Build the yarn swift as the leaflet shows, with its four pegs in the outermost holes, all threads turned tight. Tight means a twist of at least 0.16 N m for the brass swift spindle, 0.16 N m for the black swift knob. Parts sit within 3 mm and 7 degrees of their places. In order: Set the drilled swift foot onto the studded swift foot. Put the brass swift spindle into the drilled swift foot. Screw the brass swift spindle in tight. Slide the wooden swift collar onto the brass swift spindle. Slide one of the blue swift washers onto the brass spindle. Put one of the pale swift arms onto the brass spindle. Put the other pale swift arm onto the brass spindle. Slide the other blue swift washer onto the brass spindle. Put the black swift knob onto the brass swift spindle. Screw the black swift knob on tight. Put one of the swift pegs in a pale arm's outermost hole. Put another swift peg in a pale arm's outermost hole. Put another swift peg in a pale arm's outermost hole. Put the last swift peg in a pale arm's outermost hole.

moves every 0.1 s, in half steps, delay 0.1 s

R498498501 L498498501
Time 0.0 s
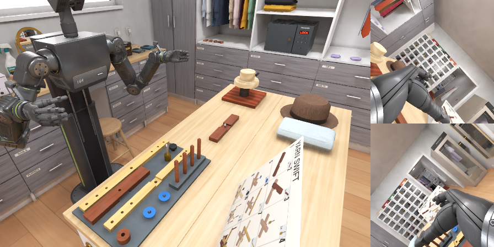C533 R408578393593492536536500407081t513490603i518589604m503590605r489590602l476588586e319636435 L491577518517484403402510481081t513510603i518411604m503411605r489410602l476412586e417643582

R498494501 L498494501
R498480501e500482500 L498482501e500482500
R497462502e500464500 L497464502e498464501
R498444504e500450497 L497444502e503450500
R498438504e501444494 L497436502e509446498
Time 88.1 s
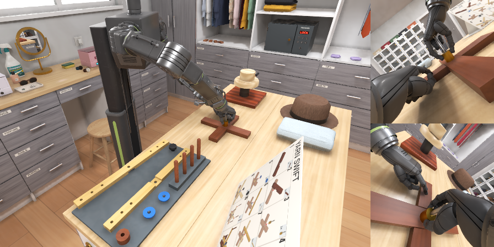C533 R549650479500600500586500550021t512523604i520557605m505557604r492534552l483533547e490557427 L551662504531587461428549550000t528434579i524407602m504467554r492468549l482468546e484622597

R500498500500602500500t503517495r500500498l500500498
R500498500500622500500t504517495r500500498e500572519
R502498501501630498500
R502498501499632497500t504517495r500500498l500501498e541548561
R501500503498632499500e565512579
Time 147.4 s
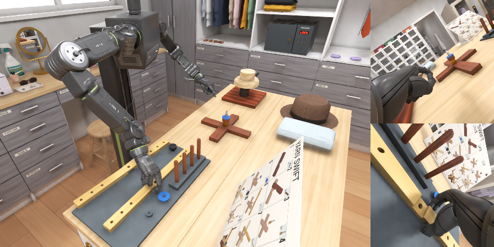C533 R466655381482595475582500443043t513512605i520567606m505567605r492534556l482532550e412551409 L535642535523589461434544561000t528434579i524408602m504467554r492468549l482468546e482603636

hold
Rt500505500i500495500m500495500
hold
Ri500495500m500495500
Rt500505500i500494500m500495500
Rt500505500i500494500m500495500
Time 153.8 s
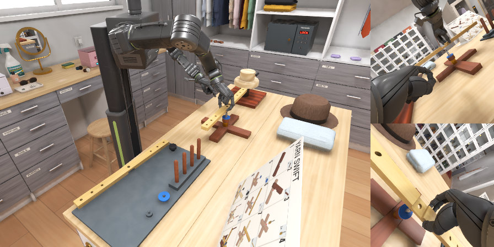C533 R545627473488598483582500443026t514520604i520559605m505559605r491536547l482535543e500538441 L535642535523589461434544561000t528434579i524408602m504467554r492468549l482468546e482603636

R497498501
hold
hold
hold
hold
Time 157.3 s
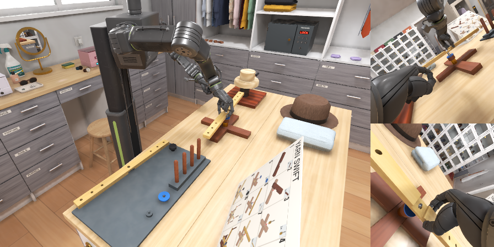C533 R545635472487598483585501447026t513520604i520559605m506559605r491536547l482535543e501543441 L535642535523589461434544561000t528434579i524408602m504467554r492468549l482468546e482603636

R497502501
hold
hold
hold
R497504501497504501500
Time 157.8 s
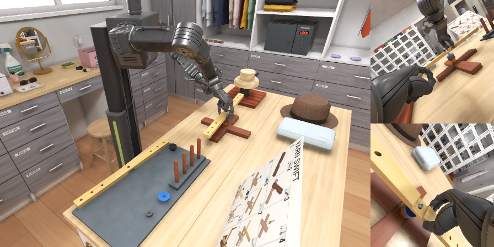C533 R545635472487598483585501447026t513520604i520559605m506559605r491536547l482535543e501544441 L535642535523589461434544561000t528434579i524408602m504467554r492468549l482468546e482603636

R499510502493510500500
R499514502e515512524
R499516502
R497514501
R497510501
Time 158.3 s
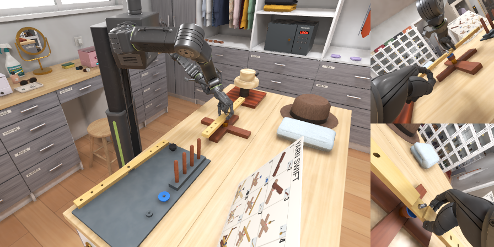C533 R546638472486597480582500443026t512520604i520559605m506559605r491536547l482535543e503545444 L535642535523589461434544561000t528434579i524408602m504467554r492468549l482468546e482603636

R497506501
R497504501
hold
hold
hold
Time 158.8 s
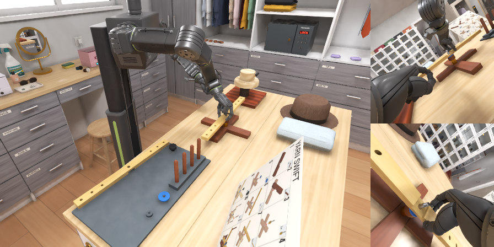C533 R545640472486597480582500443026t512520604i520559605m506559605r491536547l482535543e503547445 L535642535523589461434544561000t528434579i524408602m504467554r492468549l482468546e482603636

R498498499t503525492i499487497m499488496
R498496499t501511498i500494499m500495499
Rt500499500i500501500m500501500
R498492499
R497480501t500499500i499502500m500502500
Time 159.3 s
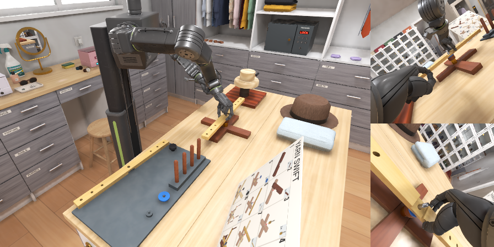C533 R545639472486597480582500443029t513518605i520560606m506560605r491536547l482535543e503547445 L535642535523589461434544561000t528434579i524408602m504467554r492468549l482468546e482603636

R497466501t500499500i500502500m500502500
R497456498t500496500i500505500m500504500
R493452493501502498500t500492500i500508500m500508500r500500503l500499501
R480450475503500492500t500493500i500505500m500505500l500498504e473460465
R465452458505500482500t500496500r500499503l500499503e457462445
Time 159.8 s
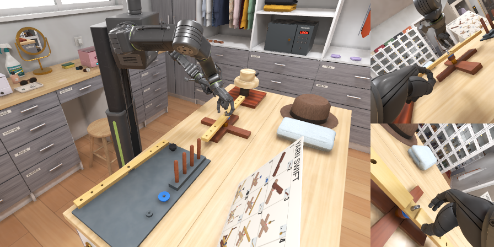C533 R545632472487597481582499443041t512513605i520567606m506567605r491536548l482534543e502542443 L535642535523589461434544561000t528434579i524408602m504467554r492468549l482468546e482603636

R454462443508498469500r500498505l501499505e440474427
R447476442511498462500r500497504
R445488442511498457500r500499503
R442494443511498457500r500500502e416534416
R433498434508498462500l500500502e390554406
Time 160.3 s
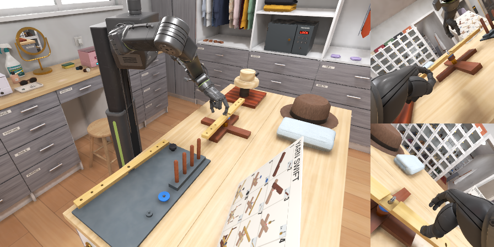C533 R536625460512598487581483444045t512510604i520568606m506568605r491534554l482533549e489538428 L534642535523589461434544561000t528434579i524408602m504467554r492468549l482468546e482603636

R420502426505500470500e357574401
R409506416498502484500r500500501l500500501e331576408 Le501500498
R401508411495502497500e315564429
R398512411493504507500t500501500e309554451
R397514416493504510500e311540474
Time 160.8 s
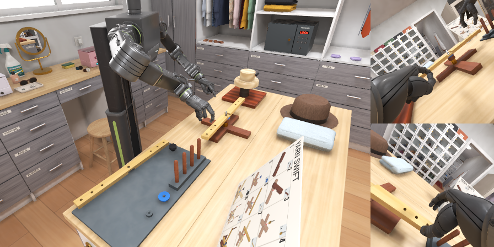C533 R519626444526596489578472443045t512510604i520568606m506568605r492534556l482533550e459551408 L534642535523589461434544561000t528434579i524408602m504467554r492468549l482468546e482603636

R396514417493504510500
R395516419492504509500
R391516421492504509500e350486521
R388518426493504510500e366472529
R386520430493504510500e379462538
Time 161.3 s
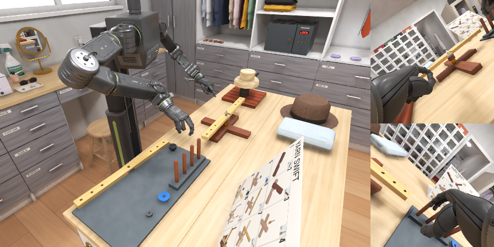C533 R496630426519597483578475443044t512511604i520568606m506568605r492534556l482533550e420556407 L534642535523589461434544561000t528434579i524408602m504467554r492468549l482468546e482603636

R386522433493504510500e388462543
R386522437493504510500
R385524439495504511500
R384526443495504516500
R385526446494504520500
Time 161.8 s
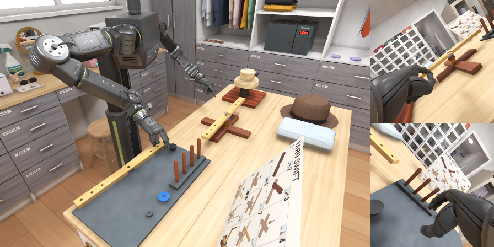C533 R471635411511597479578478441044t512511604i520568606m506568605r492534556l482533550e396548416 L534642535523589461434544561000t528434579i524408602m504467554r492468549l482468546e482603636

R389528454496506528500
R393530459496506536500
R398534462497506537500
R405536466498504532500
R424534477499504523500
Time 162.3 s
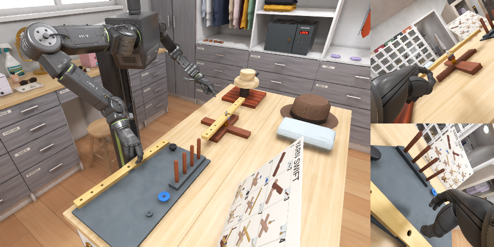C533 R447642401488596476579494439044t512511604i520568606m506568605r492534556l482533550e390540421 L534642535523589461434544561000t528434579i524408602m504467554r492468549l482468546e482603636

R448530488
R474518495
R488508500
hold
hold
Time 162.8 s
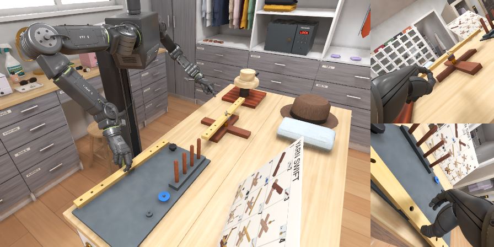C533 R438646399481595476579500438044t512511604i520568606m506568605r492534556l482533550e390540421 L534642535523589461434544561000t528434579i524408602m504467554r492468549l482468546e482603636

hold
hold
hold
R501498503
R502498504
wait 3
R499488502500502500500
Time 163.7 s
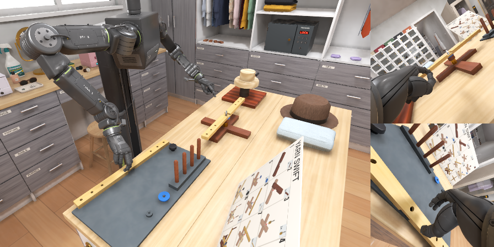C533 R438646399481595476579500438044t512511604i520568606m506568605r492534556l482533550e390540421 L534642535523589461434544561000t528434579i524408602m504467554r492468549l482468546e482603636

R497478501
R497490501500504500500
R498508503
R498516503
R499510502
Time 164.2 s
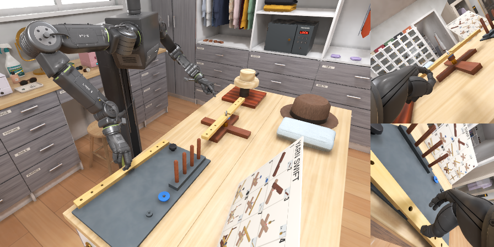C533 R438645399480595476577500437044t512511604i520568606m506568605r492534556l482533550e390539422 L534642535523589461434544561000t528434579i524408602m504467554r492468549l482468546e482603636

hold
hold
hold
R497512505498502499500
R494526506
R495536504
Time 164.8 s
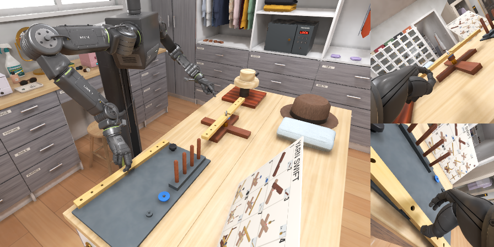C533 R437648399480595476577500436044t512511604i520568606m506568605r492534556l482533550e390540421 L534642535523589461434544561000t528434579i524408602m504467554r492468549l482468546e482603636

R498536503e523522479
R499530502e529518478
R499524502e530514479
R499516502
hold
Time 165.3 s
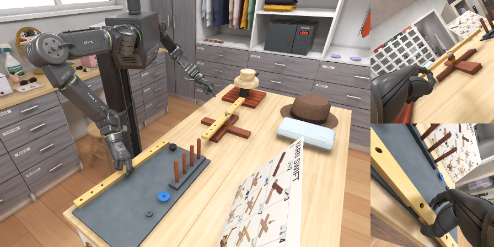C533 R437655399481595476577499436044t512511604i520568606m506568605r492534556l482533550e395545417 L534642535523589461434544561000t528434579i524408602m504467554r492468549l482468546e482603636

hold
R499500502
hold
Rt500503500i501497500m500497500
Rt500505500i501495500m500495500
Rm500495500
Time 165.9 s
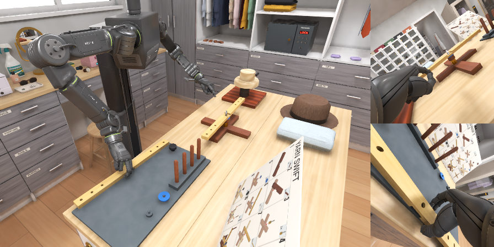C533 R437655399481595476577499436042t512512605i520567605m506566605r492534556l482533550e396546416 L534642535523589461434544561000t528434579i524408602m504467554r492468549l482468546e482603636

Rt500505500i500495500m500495500
Rt500504500i500495500m500495500
Rt500504500i500495500m500495500
Rt500504500i500494500m500495500
Rt500499500m499500500
Ri500494500
Ri500493499
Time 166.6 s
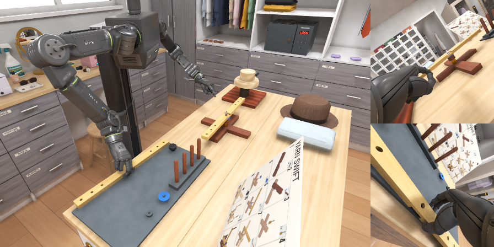C533 R437655399481595476577499436033t512517605i520565606m505560606r492534556l482533550e396546416 L534642535523589461434544561000t528434579i524408602m504467554r492468549l482468546e482603636

Ri500492499
Ri500492499
Ri500494500
Ri500494500
Ri500493500
Ri500492499
Ri500491499
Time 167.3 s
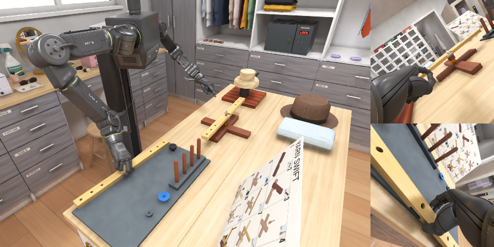C533 R437655399481595476577499436031t512516605i520559607m505560606r492534556l482533550e396546416 L535642535523589461434544561000t528434579i524408602m504467554r492468549l482468546e482603636

Rt500501500i500494499m500499500
Rt501513497i499490497m500494498r500500499l500500499
Rt502524493i499485495m500489496r500500497l500500498
R496500502t503531489i498481493m500486494l501500498
R496490502t503529490l501500498
R498480503i498480494r500500498l501501498
R499470502t502525492i498483495m499488496r500500498
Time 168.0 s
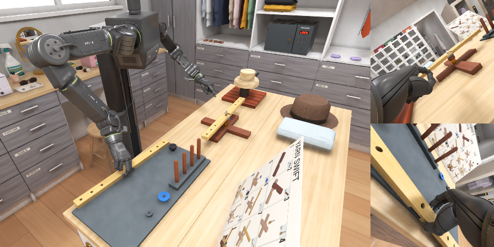C533 R437655399481595476577499436026t513519604i520557606m505558605r492534553l482533548e395546417 L534642535523589461434544561000t528434579i524408602m504467554r492468549l482468546e482603636

R501466503t502521494i498486496m499491497r500500498l500500498
R499464502t502523493r500500498l500500498
R501466503t503526492i497484495m500489496r500500498
R499464502t504529490i497483494m500488495r500500498l500500498
R503464502t504530489i497482494m500487495r500501498
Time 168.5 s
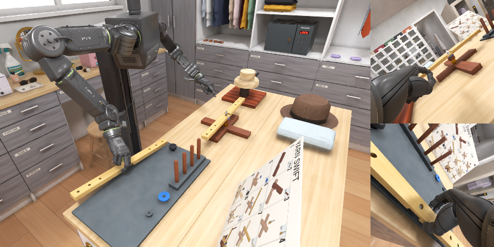C533 R437648399480595476577500436027t512518604i520557606m505558605r492534550l482534545e392540419 L534642535523589461434544561000t528434579i524408602m504467554r492468549l482468546e482603636

R511456505500498500500l500501498
R529450510500496500500m499488496
R554442519500488500500
R581438527501480498500r500501499
R598440533501470498500
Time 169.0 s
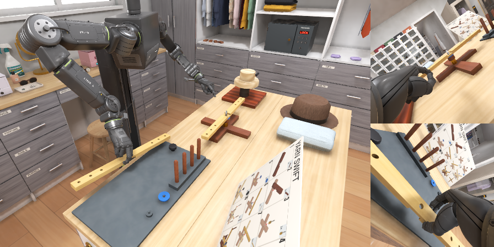C533 R440640400480595476578500437026t512518604i519557606m505557605r492535548l482534543e391534422 L534642535523589461434544561000t528434579i524408602m504467554r492468549l482468546e482603636

R606446539504462498500
R607454544504456498500
R608460547502454497500
R607466551502454497500
R606468553502454497500
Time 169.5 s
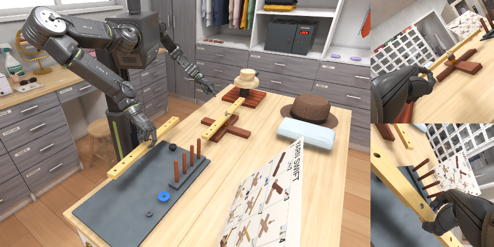C533 R464628408488596473592500461026t513519604i519557606m505557605r492536547l482535543e398530418 L534642535523589461434544561000t528434579i524408602m504467554r492468549l482468546e482603636

R607472556504454498500
R606474558503454499500
R605478559503454499500
R605480562504454498500
R604482564504454498500
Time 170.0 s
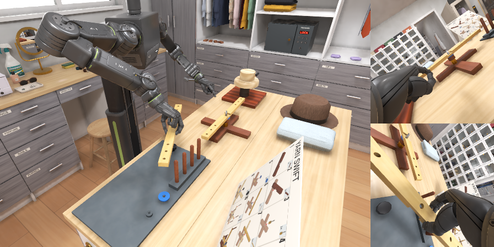C533 R488622420498596473600501495026t513519604i519557606m505557605r492536547l482535543e410534411 L535642535523589461434544561000t528434579i524408602m504467554r492468549l482468546e482603636

R603484565504454498500
R602488567504454498500
R600490570504454498500t502529490l500501500
R599494572503454499500
R596496575503454499500
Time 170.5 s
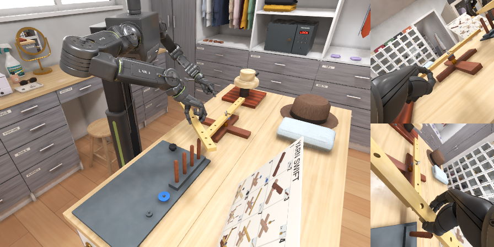C533 R511620434507597476596500529026t513518604i519557606m505557605r492536547l482535543e424549406 L535642535523589461434544561000t528434579i524408602m504467554r492468549l482468546e482603636

R595498577503452499500
R594500579503452499500e601590518
R593504580503452499500e605578526
R591506584503454499500e610566534
R589512587503456499500
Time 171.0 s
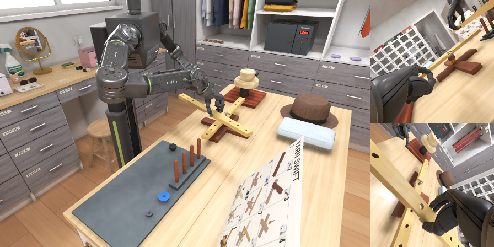C533 R533620450513598482580500560026t512518604i519557606m505557605r492536547l482535543e445570408 L535642535523589461434544561000t528434579i524408602m504467554r492468549l482468546e482603636

R588516589500460500500
R582522587500468500500
R573526582500476500500
R552528563501486498500
R532526542
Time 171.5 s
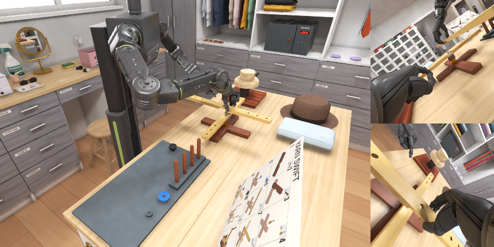C533 R552624468516598488560500580026t512519604i519557606m505557605r492536547l482535543e468582419 L535642535523589461434544561000t528434579i524408602m504467554r492468549l482468546e482603636

R513518520
hold
R499502502
hold
hold
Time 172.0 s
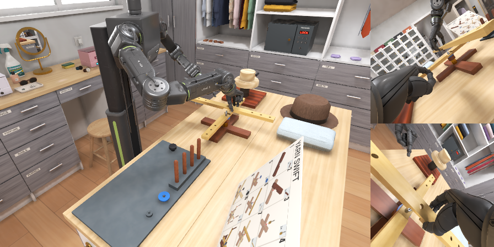C533 R557628474518598488558499582026t512519604i519557606m505557605r492536547l482535543e473585423 L534642535523589461434544561000t528434579i524408602m504467554r492468549l482468546e482603636

hold
hold
R497498498
hold
R496498499
hold
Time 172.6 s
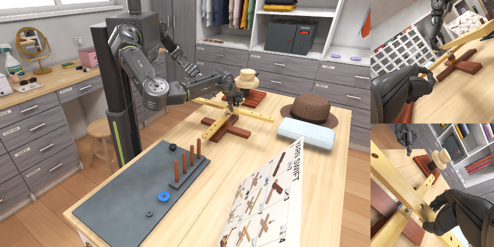C533 R557629474518598488558499582026t512519604i519557606m505557605r492536547l482535543e473585423 L535642535523589461434544561000t528434579i524408602m504467554r492468549l482468546e482603636

hold
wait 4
R494506501
R493514503502500501500
R493522503
R496522502
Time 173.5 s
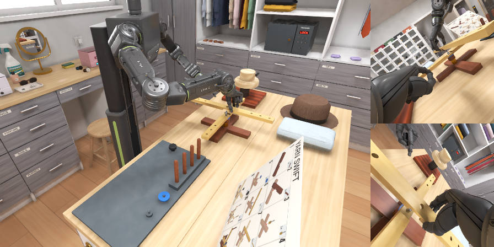C533 R556630474518598489558499582026t512519604i519557606m505557605r492536547l482535543e472586423 L535642535523589461434544561000t528434579i524408602m504467554r492468549l482468546e482603636

R497520501
R497516501
R497514501
R497514501
R497510501
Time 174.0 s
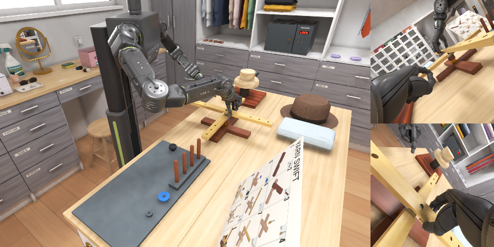C533 R556634474517598489558499582026t512519604i519557606m505557605r492536547l482535543e472587424 L535642535523589461434544561000t528434579i524408602m504467554r492468549l482468546e482603636

R497508501
hold
R499502502
R499500502
hold
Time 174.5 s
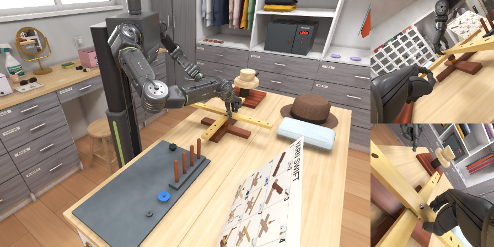C533 R556636474517598489558499582026t512519604i519557606m505557605r492536547l482535543e471588424 L535642535523589461434544561000t528434579i524408602m504467554r492468549l482468546e482603636

hold
R498498503
hold
R496498502
R494498501
R494500498
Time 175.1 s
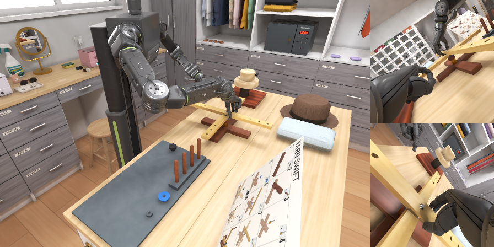C533 R556637474517598489558499582026t512519604i519557606m505557605r492536547l482535543e472588424 L535642535523589461434544561000t528434579i524408602m504467554r492468549l482468546e482603636

R497500498
R498498496
R501498498
hold
R499500502
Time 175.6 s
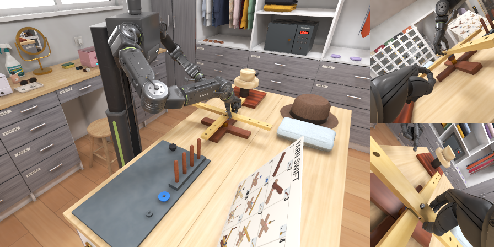C533 R556637474517598489558499582026t512519604i519557606m505558605r492536547l482535543e471588424 L535642535523589461434544561000t528434579i524408602m504467554r492468549l482468546e482603636

R498502503
R496504502
R497502501500498500500
R497502501500500500500
R497500501500502500500
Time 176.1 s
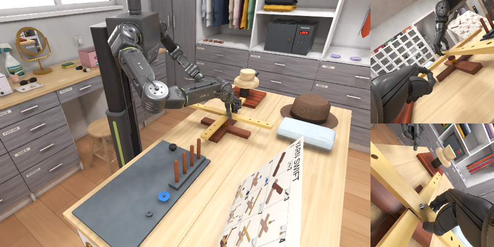C533 R556638474517598489558499582026t512519604i519557606m505558605r492536547l482535543e471589424 L535642535523589461434544561000t528434579i524408602m504467554r492468549l482468546e482603636

R497502501
R497502501500500500500
hold
hold
hold
